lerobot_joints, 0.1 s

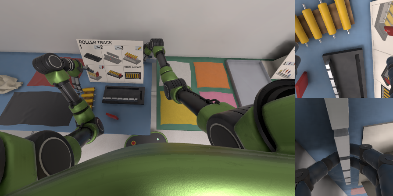R joints -6 39 57 12 -51 -153, 774 -63 834, 7 50 -86, -97 23 5, 5, tips 0 -11 144, 12 12 146, -12 12 147. L joints 18 17 123 28 -106 152, 524 313 966, 0 0 -100, 90 -45 0, 126, tips 0 76 146, 12 -74 147, -12 -74 147. Torso joints 562. Base. Head -9 66. Camera 94 -8 1544, 40 -6 -91, -15 -99 0
{"right_j1.pos": -5.9, "right_j2.pos": 38.9, "right_j3.pos": 57.0, "right_j4.pos": 12.2, "right_j5.pos": -51.2, "right_j6.pos": -152.9, "right_grip.pos": 4, "right_thumb_x.pos": 0.0, "right_thumb_y.pos": -10.6, "right_thumb_z.pos": 144.3, "right_index_x.pos": 11.5, "right_index_y.pos": 11.8, "right_index_z.pos": 145.7, "right_middle_x.pos": -11.5, "right_middle_y.pos": 12.2, "right_middle_z.pos": 146.7, "left_j1.pos": 18.1, "left_j2.pos": 16.9, "left_j3.pos": 122.5, "left_j4.pos": 28.2, "left_j5.pos": -106.2, "left_j6.pos": 151.6, "left_grip.pos": 100, "left_thumb_x.pos": 0.0, "left_thumb_y.pos": 75.5, "left_thumb_z.pos": 145.7, "left_index_x.pos": 11.5, "left_index_y.pos": -74.2, "left_index_z.pos": 146.8, "left_middle_x.pos": -11.5, "left_middle_y.pos": -74.0, "left_middle_z.pos": 147.0, "t1.pos": 561.5, "forward.pos": 0.0, "left.pos": 0.0, "turn_left.pos": 0.0, "pan.pos": -8.6, "tilt.pos": 65.8}

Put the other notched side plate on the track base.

{"right_j1.pos": -5.9, "right_j2.pos": 38.8, "right_j3.pos": 57.2, "right_j4.pos": 12.1, "right_j5.pos": -51.2, "right_j6.pos": -152.8, "right_grip.pos": 0, "right_thumb_x.pos": 0.0, "right_thumb_y.pos": 17.5, "right_thumb_z.pos": 127.2, "right_index_x.pos": 11.5, "right_index_y.pos": -10.3, "right_index_z.pos": 135.3, "right_middle_x.pos": -11.5, "right_middle_y.pos": -13.4, "right_middle_z.pos": 133.9, "left_j1.pos": 18.1, "left_j2.pos": 16.8, "left_j3.pos": 122.5, "left_j4.pos": 28.2, "left_j5.pos": -106.2, "left_j6.pos": 151.6, "left_grip.pos": 100, "left_thumb_x.pos": 0.0, "left_thumb_y.pos": 75.5, "left_thumb_z.pos": 145.7, "left_index_x.pos": 11.5, "left_index_y.pos": -74.1, "left_index_z.pos": 146.8, "left_middle_x.pos": -11.5, "left_middle_y.pos": -73.9, "left_middle_z.pos": 147.0, "t1.pos": 561.6, "forward.pos": 0.0, "left.pos": 0.0, "turn_left.pos": 0.0, "pan.pos": -8.5, "tilt.pos": 65.8}
